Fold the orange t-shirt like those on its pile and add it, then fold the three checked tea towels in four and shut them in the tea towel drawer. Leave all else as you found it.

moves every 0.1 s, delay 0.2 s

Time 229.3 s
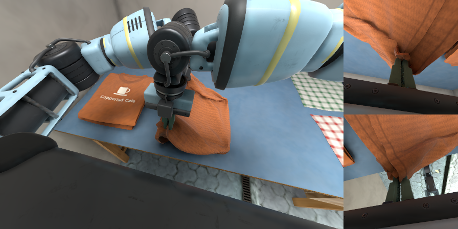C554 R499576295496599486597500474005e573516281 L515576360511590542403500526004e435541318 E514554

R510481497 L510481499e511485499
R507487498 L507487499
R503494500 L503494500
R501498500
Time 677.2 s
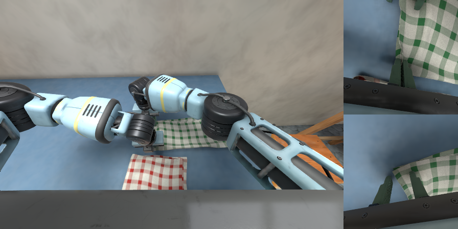C552 R474624333506599486600495504038e531557295 L478624304502598518600497505003e403549296 E500552

R500503499500500500495
R501503499
R502503500500500500492
R502503500
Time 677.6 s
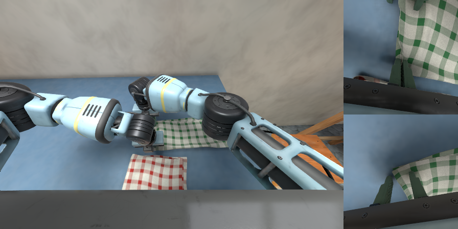C552 R474624332506599487600495505033e532557295 L478624304502598518600497505003e403549296 E500552

R503503500500500499493
R504503500
R503503500500500499495
R504503501
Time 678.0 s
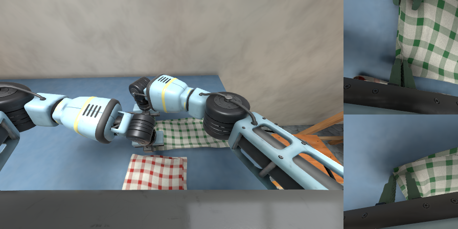C552 R475624332507599487600494505022e533557296 L478624304502598518600497505003e403549296 E500552

R504503501499500498494
R504503501499500497500
R504503500500500497494
R505503501501500498494
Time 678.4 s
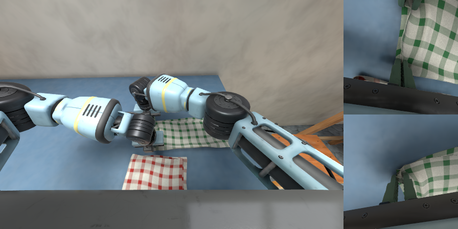C551 R476624333509599487600492505013e533557296 L478624304502598518600497505003e403549296 E500552

R506504502
R504503501
R502503501
hold
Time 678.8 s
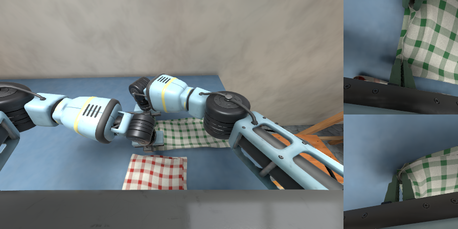C551 R478624332511599487599489505008e533557296 L478624304502598518600497505003e403549296 E500552

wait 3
R501503501 L500502499
R499499501499500503500 L498498499
R497493501499501507500 L495492500499500502500
R492485502499501512500 L491484500499500506500
R487478501499501514500 L487478500499500510500
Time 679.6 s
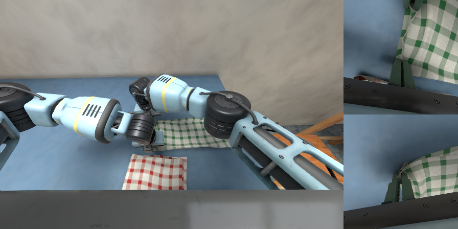C552 R477624332510599487599491505007e534556296 L478624304502598518600497505003e403549295 E500552

R483474501499501515495 L482474500499501513500
R479473501499501516500 L478473501499501515500
R476473501499501516500 L475473501499501515500e504474501
R475472500499501516500 L474473501499501516500
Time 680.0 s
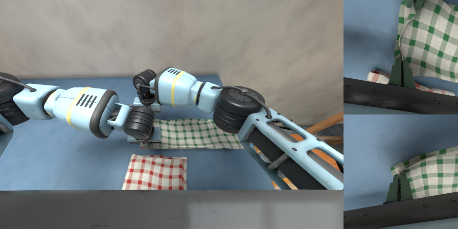C552 R472615333491599486599510504003e541554299 L472615303490598517599510504003e404542296 E500552

R474472500499501515500 L474473500499501516500
R475473501499501515500 L474473500500500515500
R475474501500501514500 L474474501500500514500e502476497
R475475501500501514500e501501500 L474475501500501514500e504466495
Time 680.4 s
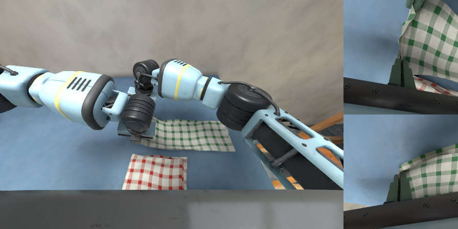C552 R462603333468594485595532502002e543553299 L462604304468593516595532502003e405532296 E500552

R475475500500501513500e496499498 L474475501499501514500e506459491
R474474500500501513500e492497497 L474474501500500513500e504464490
R473476500500501513500 L473475501500500513500e500470490
R473478501499501513500 L472477500499500513500e502472489
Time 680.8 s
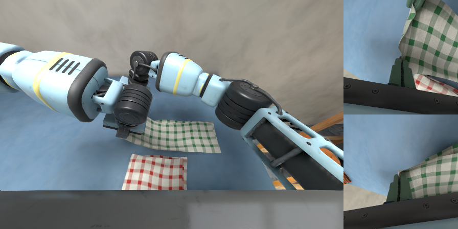C552 R451592333450585485586551501002e542552299 L450592304450585516586551501003e406518294 E500552

R473476501499500513500 L472476501500500513500e500475489
R474476501500500513500 L473476501500500513500e497481490
R479482500500501510500 L478482500500500510500
R485489501500501507500 L485488500500500507500
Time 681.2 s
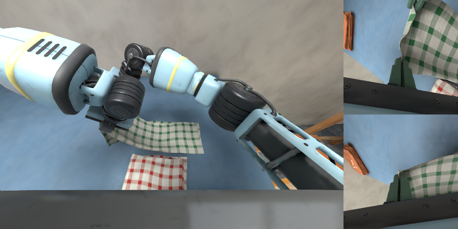C552 R439582333435574485575566500002e537552298 L439582304435574516575566501003e406506289 E500552

R492493500 L492493501500500504500
R498498500500500502500
hold
hold
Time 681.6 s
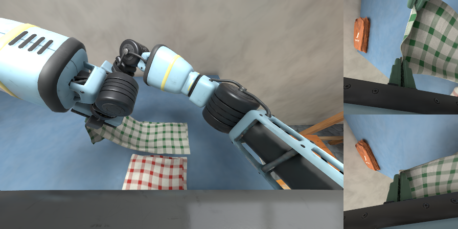C552 R433576334427567485567574500002e534551297 L432576304427567516568574500003e405503287 E500552

hold
hold
hold
L501501500
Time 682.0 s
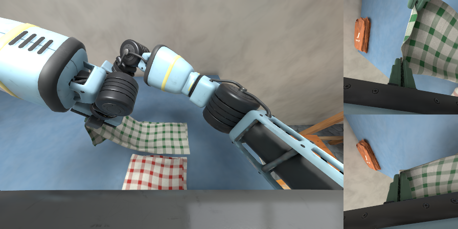C552 R433576334426566485567574500002e534552297 L432576305427566516567574500003e405503287 E500552

hold
hold
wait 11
Le496507502
Le492514504
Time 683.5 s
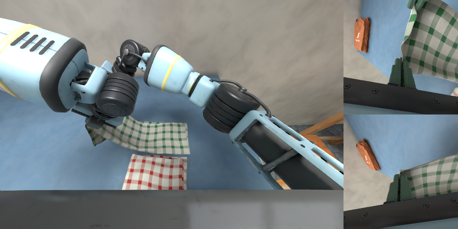C552 R433576334427566485567574500002e534552297 L432576305427566516567574500003e405503287 E500552

Le492519505
R504499500500500499500 L504499499500501499500
R511497499500501498500 L510496498500501498500
R519493498500501496500 L518493498500501496500
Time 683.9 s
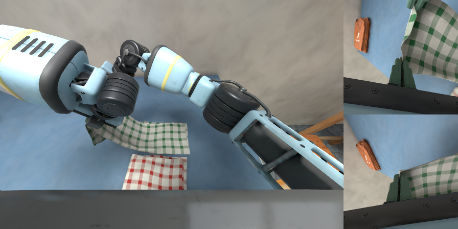C552 R433576334427566485567574500002e534552297 L432576305427566516567574500003e403508288 E500552

R525493497500501494500 L524493497499501495500
R528494497500501493500 L527494497500502494500
R528496497500501493500 L527496497500502493500
R528497497500501493500 L527497497500501493500
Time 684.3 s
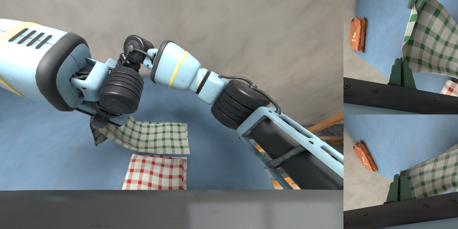C552 R440574333430570487571570499002e541550299 L439574304431570517571570499003e405507289 E500552

R527498498500501493500 L526499498500501493500
R526499498500501493500 L526500498500502493500
R526501498499501493500 L526500498500502493500
R526502499499501494500 L525502498499501494500
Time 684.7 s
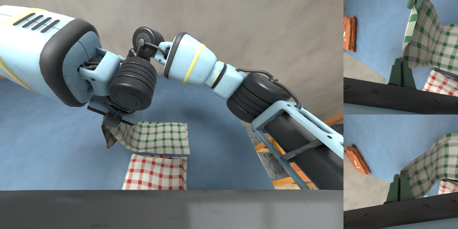C552 R452573332438577488578562498002e551548302 L450573303439577519578563498003e411507291 E500552

R525504499500501496500 L524505499499501496500
R524509499500500497500 L523510499500500498500
R523515499 L523514499500500498500
R522518499500500499500 L523518499500500498500
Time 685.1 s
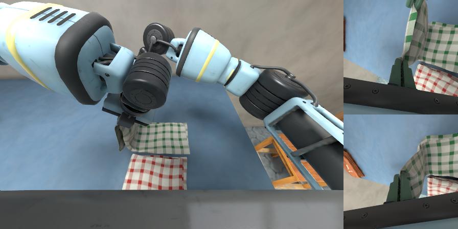C552 R463573331444582489583556496002e560546302 L461574302446582520583556495003e417508294 E500552

R521518499500500498500 L522519499500500498500
R521518500 L521518498e522508506
R520518500500500498500 L520518499500500498500
R520519499 L520519499
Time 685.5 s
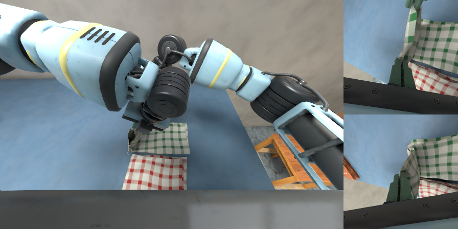C552 R473580330446584489584554496002e568550302 L471580301448583519584554496003e426512297 E500552

R519519499500500498500 L519520499500500498500
R519520499 L519519499
R519520500 L519519499500501498500
R519520500500500499500 L519520499
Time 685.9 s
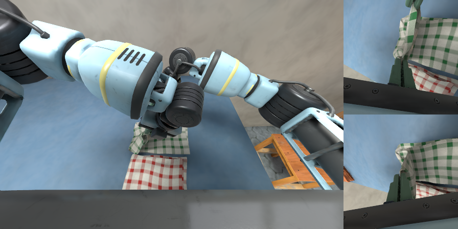C552 R481589330448585489585552496002e576555300 L479589301449584519585552496003e435517299 E500552

R519519500500500498500 L519520499500500499500
R519519499500500498500 L518520499500500499500
R519520499 L518519499500500498500
R519520499500500499500 L519519499
